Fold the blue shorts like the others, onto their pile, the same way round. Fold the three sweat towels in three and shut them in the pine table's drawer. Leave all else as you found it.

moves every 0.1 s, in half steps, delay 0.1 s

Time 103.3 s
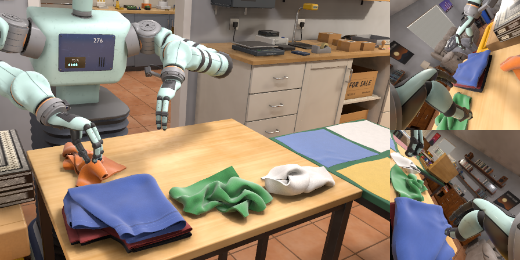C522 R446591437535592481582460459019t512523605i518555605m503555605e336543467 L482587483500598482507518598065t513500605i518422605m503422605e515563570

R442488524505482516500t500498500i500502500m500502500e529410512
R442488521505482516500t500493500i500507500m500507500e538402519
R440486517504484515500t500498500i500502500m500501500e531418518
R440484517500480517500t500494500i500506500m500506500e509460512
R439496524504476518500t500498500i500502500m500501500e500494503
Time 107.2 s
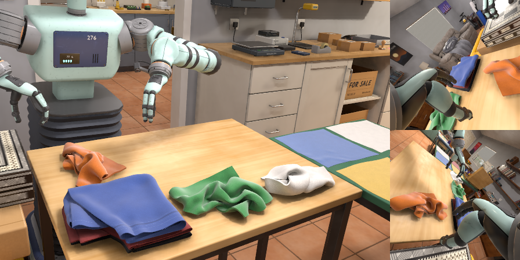C522 R401585471508600499599492491053t512507605i518572606m503572605e302525495 L472588495499598483508517598065t513500605i518422605m503422605e506563582

R515516489499500502500t500502500i500498500m500498500 L481516499504488501500t500498500i500502500m500503500
R526526484500502503500t500504500 L475528494505480504500t500496501i500504501m500502500
R536532481500502503500t500502500m500498500 L471532492505474504500t500498500i500503500
R540534482500504503500t500503500i500498500 L469534492506472502500t500497500i500503500m500501500
R539532484502506501500t500509499i500494499m500496499 L469532492506472502500t500490500i500506500m500504500
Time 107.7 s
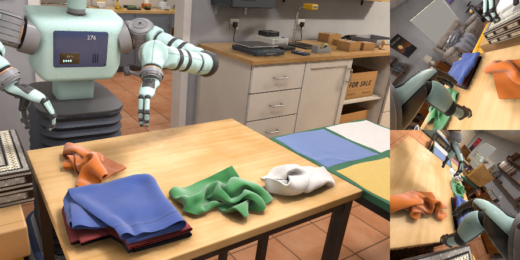C522 R407590470506600499599493487048t513509605i518570606m503570605e309526491 L468592495501599485494515599059t513497605i518425606m503424605e503565578

R538530485500506500500t500501500i500499500m500499500 L467532494508472503500t500498500i500502500
R538530485499506502500t500507500i500496500m500496500 L467534494508472503500t500497500i500504500m500502500
R539532484500504503500t500499500i500499500m500498500 L469534492505472504500t500488498i500510499m500505499
R542532483502506501500t500501500i500498500 L470532493505472504500t500498500i500502500m500505500
R541532485502506501500t500499500i500499500m500498500 L470532493506472502500t500496500i500504500m500504500
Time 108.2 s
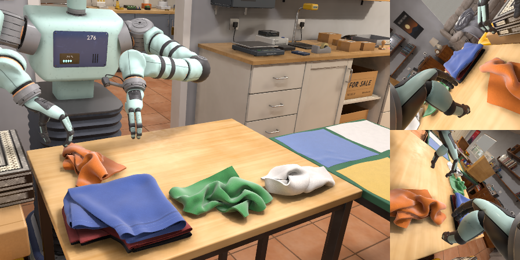C522 R419598467504600499598496481038t513516605i518565605m503566605e323527486 L460600494502600491468510594046t513489605i518432605m503428605e495569569

R538532485502506501500t500501500i500498500m500498500 L469534492506472502500t500502500i500498500
R538532485502506501500t500503500m500499500 L467534494506472502500t500501500m500502500
R539530487500506503500t500508499i500495500m500498500 L469532495506472502500t500499500i500501500m500503500
R537528487500506503500t500501500i500499500m500499500 L472530494505474504500t500497500i500503500m500501500
R533526489502506501500t500505499i500496499m500497499 L476526492505476504500t500492499i500506500m500501500
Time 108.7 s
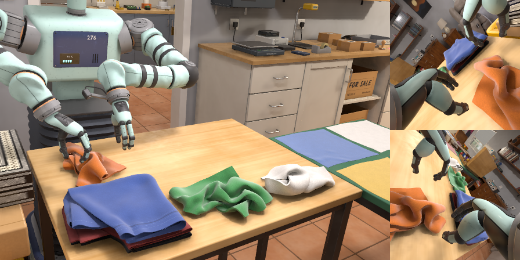C522 R430606464501600500597499475033t513518604i518563605m503564605e337530483 L453609493502600497444504583041t513487605i518434605m503433605e485573561

R524520490502504501500t500498500i500501500m500498500 L479522495503482502500t500499500i500501500m500501500
R516516492500502500500i500501500 L484516495502488501500m500502500
R506510495500502500500i500501501e578484512 L490510497502494501500
Lt500502500
hold
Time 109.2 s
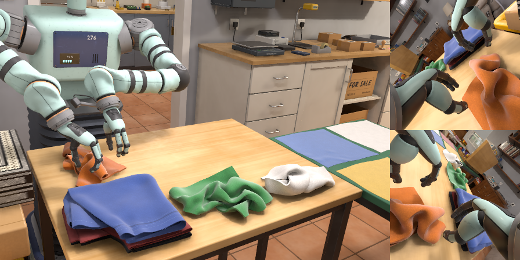C522 R436611462500600500596500471031t513518604i518562605m503562605e345533483 L449613492501600500432501573036t513484605i518437605m503435605e479575557

hold
R498502496
L496502495
R499502494
L498502496
hold
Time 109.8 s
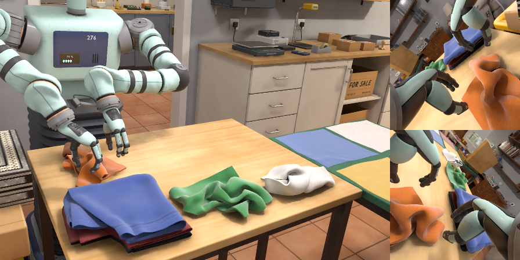C522 R437611462500600500596500471031t513518604i518561606m503561605e346532483 L449613492501600500432501574037t513485604i518436605m503435605e479575557

hold
L497502498
R497504498
R497510498 L497506498
R495516496 L497512498
R495522496 L494516498
R495528496 L494520498
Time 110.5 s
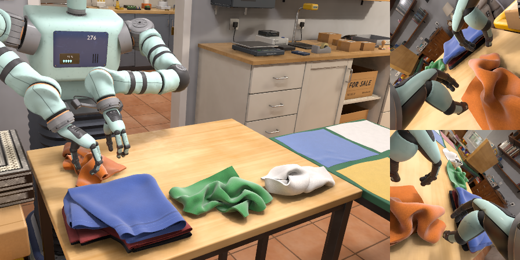C522 R436613462500600500596500471031t513518604i518561606m503561605e346533483 L449614492501600499432501574037t513485604i518436605m503435605e479575557

R495530496 L497524498
R496530495 L497524498
R496530495 L497524498
R498530496 L497526498
R498528496 L497526498
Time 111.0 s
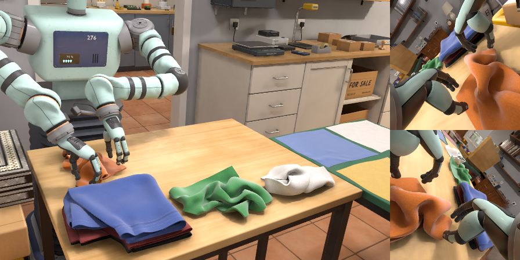C522 R436620462500600500596500471031t513518604i518561606m503561605e347538482 L449620492500600500432501574037t513485604i518436605m503435605e478578558

R498524496 L497524498
R498520496 L497518498
R498516496 L497514498
L497510498
hold
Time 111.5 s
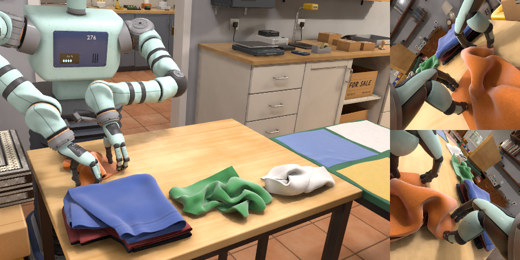C522 R436624462500600500596500471031t512518604i518561606m503561605e349541482 L448624492501600499432501574037t513485604i518436605m503435605e477581559

Rt500499501
Ri500500499
Rt500501501i500499500m500499501 Lt500499500i500501500m500502500
Rt501504500i500496499m500499500 Lt500495500i500503500
Rt501508498i500493499m500498499 Lt500490498i500506499m500503499
Rt501511498i500492499m500496499 Lt501487498i500508499m500504499
Ri500494499 Lt501487497i500508498m500505499
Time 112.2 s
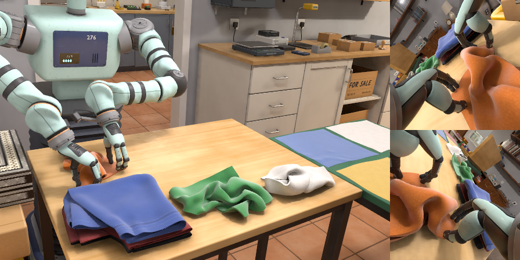C522 R436624462500600500596500471025t512520604i518556605m503560605e349541482 L448624492501600499432501574028t513480604i518440605m503438605e477581559

Rt501509498i500495499m500497500 Lt501492499i500506499
Rt501508499i500495499m500497500 Lm500503500
Rt501505499 Lt500499500m500502500
Rt500501500i500498500 Lt499502501i500500501
Rt500498501m500499500 Lt499503501m500501501
Ri500500501 Lt499504501i500499501
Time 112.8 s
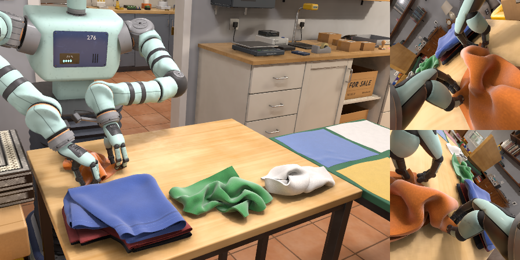C522 R436624462500600500596500471009t513530602i518550604m503555604e349541482 L449624492501600499432501574013t513471603i518447604m504443604e478581559

Rt500496502i500502501 Lt499504501i500498501m500500501
Rt500494502i500504501m500500501 Lt499505502m500501501
Rt500497501i500501500 Lt499505502i500498501
Rt500502500i500497499m500499500 Lt500502501i500500501m500502500
Rt501507498i500493498m500497499 Lt500498500i500502500
Rt501511496i500491497m500496498 Lt501490498i500506499m500503499
Rt502515494i499489496m500494498 Lt502484495i500510496m500505498
Rt502517493i499488495m500494498 Lt502481493i499512496m500507498
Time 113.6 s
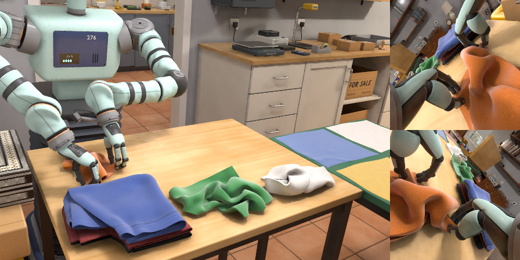C522 R436624462500600500596500471005t513533602i518548604m503552604e349541482 L449624492501600499432501574014t513473604i518447605m504445605e478581559

Rt503519491i499487494m500495498 Lt502484493i499511496m500507498
Rt503520490i499485494m500495498 Lt502483492i499512495m500506498
Rt503521490 Lt502480490i500514494m500505498
Rm501495499 Lt503479490i500515494
Rt505522489i503483493m501494498 Lt503478489i499516493m500505498
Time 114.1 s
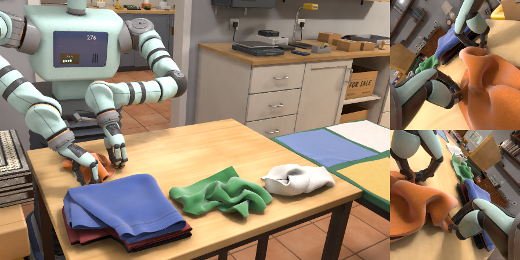C522 R436624462500600500596500471001t511534602i514547604m503548603e349541482 L448624492501600499432501574001t513465602i517452604m503452603e477581559

Rt505523489 Lm501505498
Rm500494498 Lt502477488i497517492m501506498
Ri501482492
Rt504523488m500493497
Rt504524488 Li495515493m500507497
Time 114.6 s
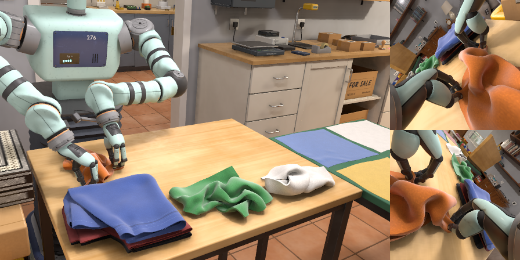C522 R436624462500600500596500471001t512534602i516547604m504548604e349541482 L448624492501600499432501574000t514464602i522454604m504453603e478581559

Ri501481491 Lt502477488i494514494
Li495515493
Li499516492
Lt506477488i500517492
Rm500493497 Li497516492
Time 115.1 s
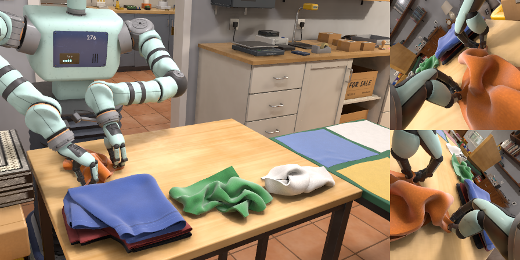C522 R436624462500600500596500471000t512534602i517547605m504547604e349541482 L448624492501600499432501574000t512464602i519454604m504453604e478581559

Lt504476487
Lm500508497
R497506498 L498504496
R496496499503502500500 L500494497
R493484500503504500500e560454516 L501480498500504500500i498517492
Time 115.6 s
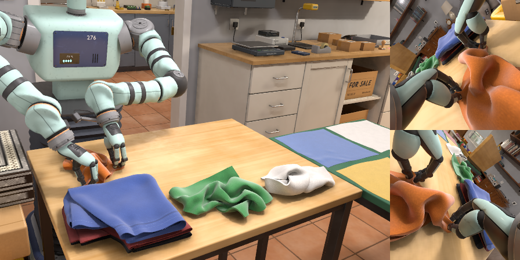C522 R436624462500600500596500470000t512534603i518547605m503547604e349541482 L449624492500600500432501574000t511464602i518454604m503453604e478581559

R490466500500504500500t504525487e558438520 L503464500500506500500
R488454503500506500500e552436520 L504454501500506500500
R486452505500508500500i498480491e543444519 L503454500500508500500t505475487
R486452505501508498500m501493497e531456515 L503454500500508500500
R485454504500510497500e524458515 L504454498497508498500
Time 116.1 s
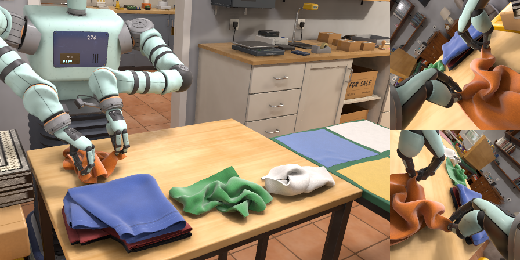C522 R433613464501600500593499464000t512535603i519547605m503547604e347529484 L450613493501600499437501578000t511464603i518454604m503454604e481575559

R484454505497514493500m501492497e521464512 L505454496494508495500i498518491m501508496
R484452505496514492500t504526487 L504454498494510495500
R482452504496514492500 L506454499494510495500t505475486
R481454506496514492500i497480490 L505454496494508495500
R484454505497514490500t504526486m499492496 L506454495494510495500
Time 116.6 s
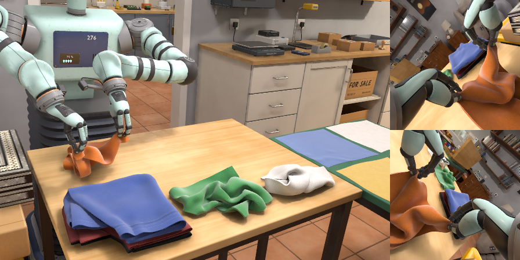C522 R430599465507600495588492453000t513535603i519547605m505547605e337522485 L453599493505600492445509583000t511464603i518454605m502453604e485569559

R485456504499514492500m499491496 L506454495494510495500
R485456504497514493500i498479490 L504454495494508495500
R487454501496514492500t505526486 L504454495495508496500
R488454499496512492500 L504454495492510497500
R491454499494510491500t505527486 L505454494491508496500
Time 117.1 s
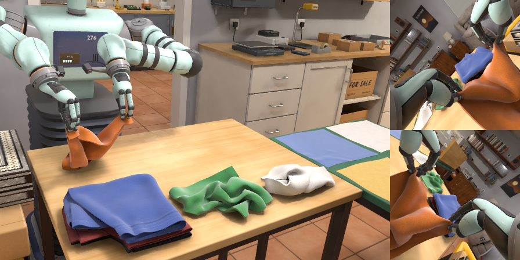C522 R427586467514599490580483442000t511535603i518546606m503546605e327518488 L455585492509598485453517587000t511464603i518454605m502454604e488562560

R492456497494508491500 L505454494490506497500
R492454497491506491500i498478489e546462509 L503454492490504497500
R492454497491506491500e551462508 L505454494490504497500
R494454495493506490500m501491495e550464506 L505454494489506495500
R494454495493506490500 L503454492489506495500
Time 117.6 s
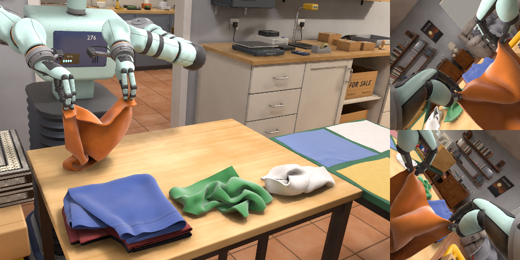C522 R426572467521596482574472438000t511535603i518547606m502546605e321514491 L458572490512596474459528587000t511464603i518454605m502454604e491556561

R493454493491506491500 L504454491490506497500
R493454493491506491500 L504454491490506497500
R495454494493506490500 L504454491488504496500
R494454491493506490500 L503452490488504496500
R494454491491506491500 L503454490490506497500
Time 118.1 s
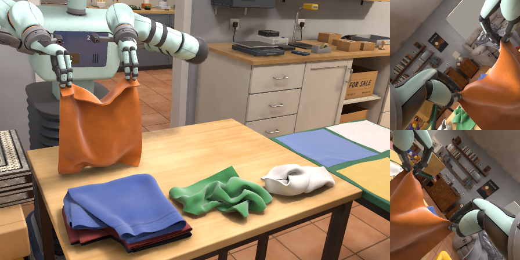C522 R426559466528592473567461437000t511535603i518547606m502546605e317512494 L460558488515592463466540585000t511464603i518454605m502454604e493551562

R495454489491506491500 L505456489490506497500
R495458489494506491500 L505458489490504497500
R495464489494504491500 L503464490491504496500
R497472490495504494500e570462499 L500472490492504497500
R496480492e573462498 L499482492496502499500e554502559
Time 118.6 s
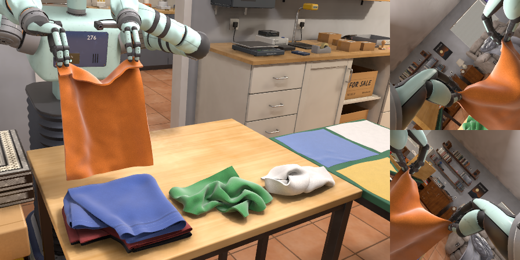C522 R426547464534587465560451437000t511535603i518547606m502546605e314510496 L461546486517587454472549582000t512464603i518454605m502454604e493547563

R495490494498502499500e572466496 L499492494
R495500494498500499500e572470493
R496502495
hold
hold
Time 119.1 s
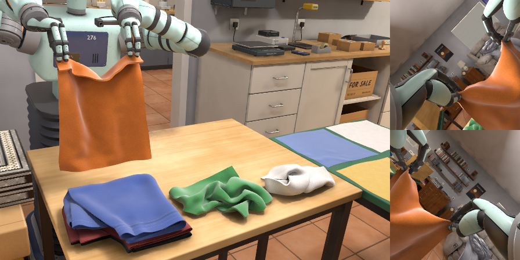C522 R426545463534587464559450437000t511535603i518547606m502546605e314509496 L462544485517586452472551582000t512464603i518454605m502454604e493545563

hold
hold
hold
hold
hold
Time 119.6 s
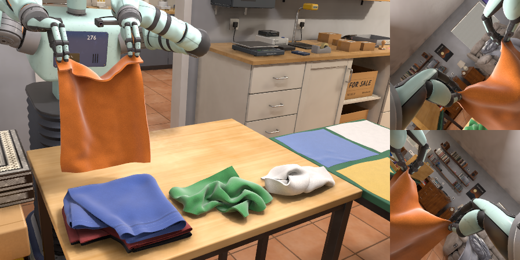C522 R426545463534587464559450437000t511535603i518547606m502546605e314509496 L462544485517586452472551582000t512464603i518454605m502454604e493545563

hold
hold
hold
hold
hold
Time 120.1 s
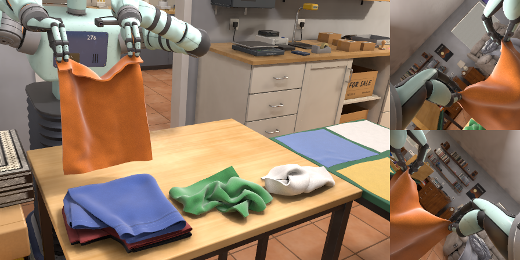C522 R426545463534587464559450437000t511535603i518547606m502546605e314509496 L462544485517586452472551582000t512464603i518454605m502454604e493545563

hold
hold
hold
hold
hold
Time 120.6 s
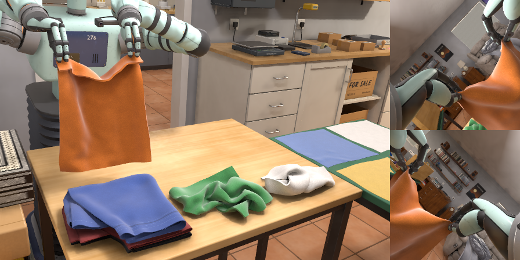C522 R426545463534587464559450437000t511535603i518547606m502546605e314509496 L462544485517586452472551582000t512464603i518454605m502454604e493545563

hold
hold
hold
hold
hold
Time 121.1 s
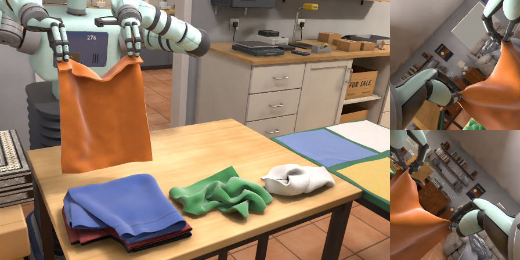C522 R426545463534587464559450437000t511535603i518547606m502546605e314509496 L462544485517586452472551582000t512464603i518454605m502454604e493545563

hold
hold
hold
hold
hold
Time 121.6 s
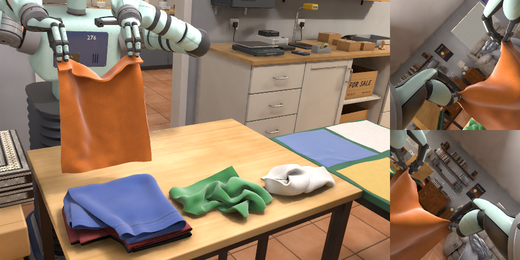C522 R426545463534587464559450437000t511535603i518547606m502546605e314509496 L462544485517586452472551582000t512464603i518454605m502454604e493545563

hold
hold
R495502484 L503502490
R494502471503500500500 L509502481
R495504462503500502500 L514504473503500502500
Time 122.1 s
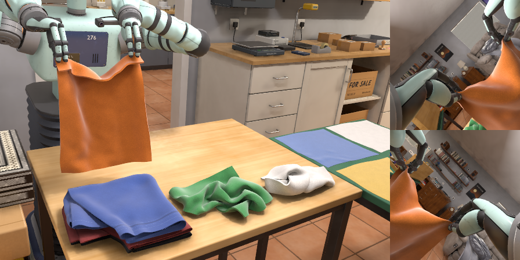C522 R426545462534587464559450437000t511535603i518547606m502546605e314509496 L463544484517586453472550582000t512464603i518454605m502454604e493545563

R496506458503500502500 L517506470505500504500
R499508460503500502500 L517508470505500504500
R500512466503500502500 L516512472503500502500
R504522471503500502500 L513522475503500502500
R509530474503500502500 L510532475505500504500
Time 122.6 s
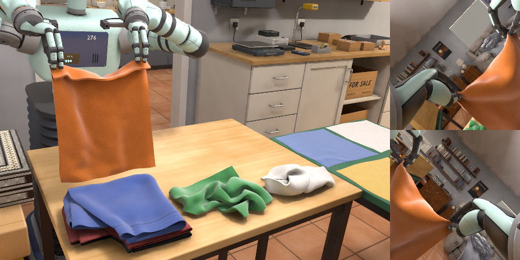C522 R426547452532589467561454435000t511535603i518547606m502546605e317510495 L468546478516588456472547584000t512464603i518454605m502454604e492546562

R506534482503500502500 L506536482506500502500
R499534494505500504500 L500534493506500502500
R490530507505500504500 L490530507506500505500
R483526520505500504500e560474499 L482526521506500505500
R478524526506500505500 L480526528508500503500
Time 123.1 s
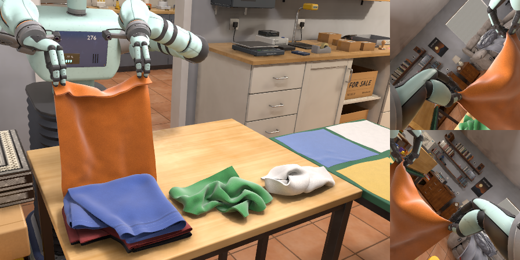C522 R427556452529591470562459433000t511535603i518547606m502546605e320512492 L468555477514591461470542586000t512464603i518454605m502454604e492550562

R477526528505500506500 L478526526508500503500
R480528525505500506500 L480530525509500504500
R480528520506500505500 L482530521510500503500
R481528519506500505500 L483528520508500503500
R482528521508500506500 L480526520508500503500
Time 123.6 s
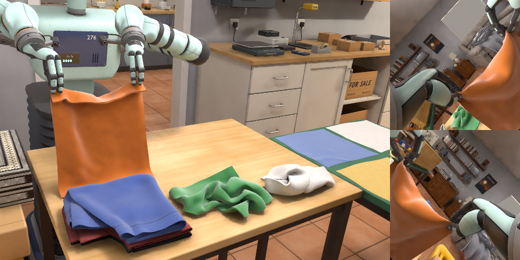C522 R422562460524594475564465431000t511535603i518547606m502546605e317512494 L463562485512593467470536589000t512464603i518454605m502454604e494552563

R482528521508500506500 L482528521509500504500
R480528520506500505500 L482530521509500504500
R481528519506500505500 L482528521509500504500
R481528519506498505500 L482528521509500504500
R481528519506498505500 L483528520509500504500
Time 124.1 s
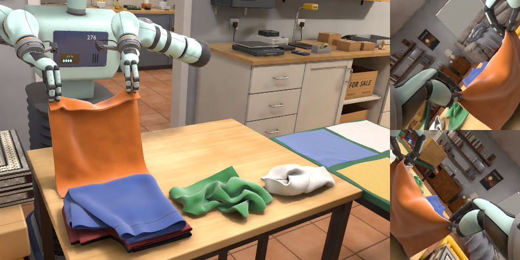C522 R418569467519596480565472430000t511535603i517546606m502546605e315513494 L459569492510596473469529591000t512464603i518454605m502454604e495554565

R483528520508500506500 L483530520509500504500
R483528520508500506500 L481530519509500504500
R483530520506500505500 L483530520509500504500
R483530517506500505500 L482528521509500504500
R483530517508500506500e574470490 L480528520509500504500
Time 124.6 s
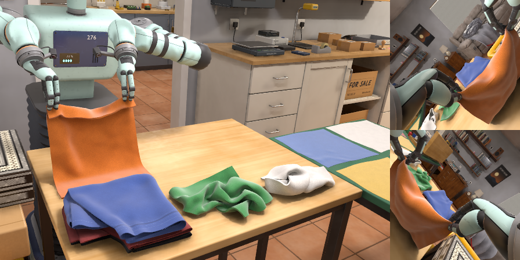C522 R414577474514598485567480429000t511535603i517546606m502546605e314514493 L455577498507598480469521593000t512464603i518454605m502454604e496556566

R481530519507500507500 L480530520509500504500
R481528519505500506500 L482530521509498504500
R483528517506500505500 L482530521509498504500
R483530517506500505500 L480530520509500504500
R481530519506500505500 L481528519509500504500
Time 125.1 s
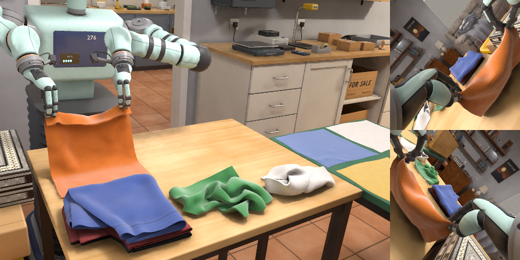C522 R410584480509599491568487427000t511535603i517546606m502546605e314515493 L451585505505599487468514594000t512464603i518454605m502454604e496558566

R483530517506498505500 L481528519509500504500
R483530517508498506500 L480530520509500504500
R484530518508500506500 L480530520509500504500
R483530517506500505500 L480530520509500504500
R483530517506500505500 L482530521509500504500
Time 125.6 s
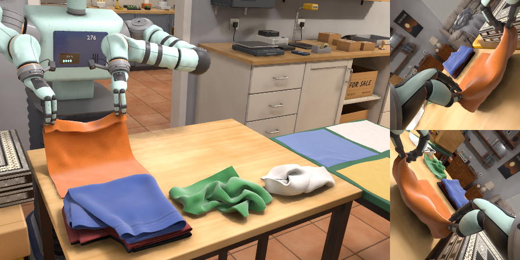C522 R406592487503600496568495427000t511535603i517546606m502546605e314517492 L447592511503600494468506595000t512464603i518454605m502454604e495561566

R483532517508500506500 L482530521509500504500
R483530517508500506500t506528485 L481530519511498505500
R484528515506500505500 L483526517509498504500
R486526512506500505500 L484524515508500503500
R490520507505500504500 L485520511508500503500
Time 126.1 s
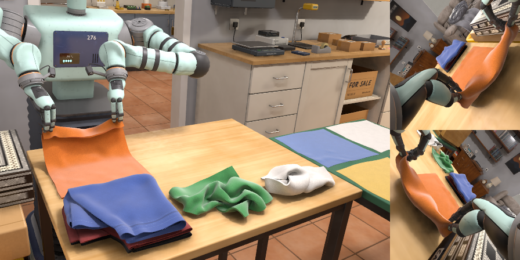C522 R402600493498600502568503427000t511535603i517546606m502546605e316519490 L444600517500600502468499595000t512464603i518454605m502454604e495564567

R490516503503500502500 L487514508506500505500
R493510500 L490508503
hold
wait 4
L494500501
hold
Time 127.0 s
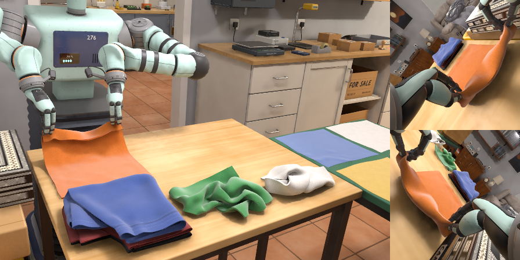C522 R401602495496600504568505427000t511535603i517546606m502546605e317520490 L443602519499600505468495595000t512464603i518454605m502454604e495565567

hold
hold
R493510493498500496500 L494508498496498499500
R491518491493500493500e576490484 L494516498492498497500
R493522490491500489500 L497520498488500496500
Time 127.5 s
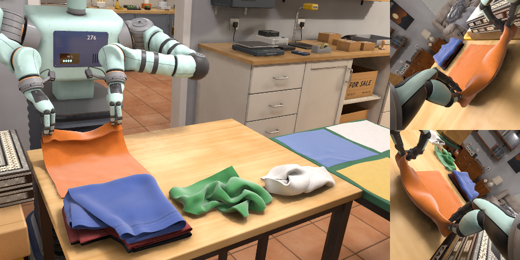C522 R401603494498600502568503427000t511535603i517546606m502546605e317521489 L443603519500600502468498595000t512464603i518454605m502454604e495566567

R495522486488500486500 L498520496485500497500
R500518483488500486500 L501518491484500495500
R505516479488500486500 L506516485484498495500
R509514474488500486500 L507514480484498495500
R510514473488500486500 L508512479484500495500
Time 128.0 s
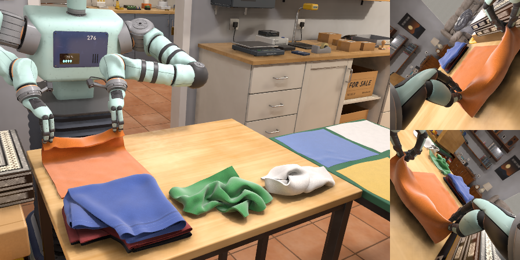C522 R402607491509599490568487428000t511535603i517546606m502546605e316528488 L445607516505599487468514594000t512464603i518454605m502454604e495574571

R508514471488500489500 L509512477485500494500
R507514473488502489500 L508514479486498495500
R508514476489502487500 L507516480485498497500
R508516476491500489500 L507516480485500497500
R508518476490500490500e575514478 L509516481486500495500
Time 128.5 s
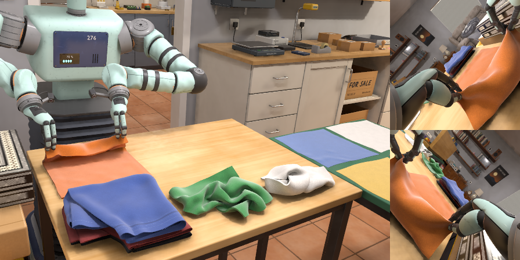C522 R406610485519596480565472430000t511535603i518547606m502546605e317534486 L448610511510596473469529591000t512464603i518454605m502454604e495580574

R508516476488500489500e572514478 L509516481486498495500
R506518477491500489500e570520482 L507518480488498496500
R506520477491500489500e566522481 L507518480488500496500
R506520477490500490500e567524482 L509520481490500497500
R506520477491500491500e566524484 L507522483490500497500
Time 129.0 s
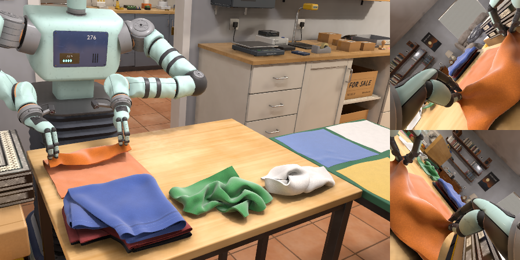C522 R409615480527592471563460433000t511535603i518547606m502546605e320540484 L451614506514592462471540587000t512464603i518454605m502454604e495583577

R505522484493500493500e563522484 L505522486490500497500
R500522490495502494500e562524486 L500522493492500497500
R495522496e561522487 L496522499
R493520500 L493520503
R492518501 L494518505
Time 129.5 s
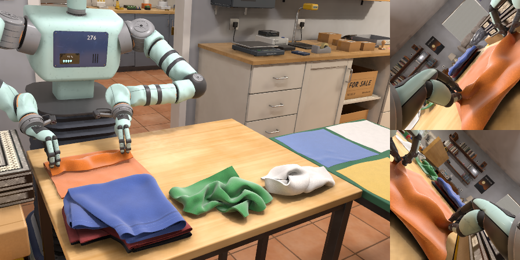C522 R410620478531589467561455435000t511535603i518547606m502546605e322546483 L452619504515589457472546584000t512464603i518454605m502454604e495586579

R493514503 L494514505
R496510499
L496506499
hold
hold
R497502493501500498500t506526486 L498502496502498501500t505476487
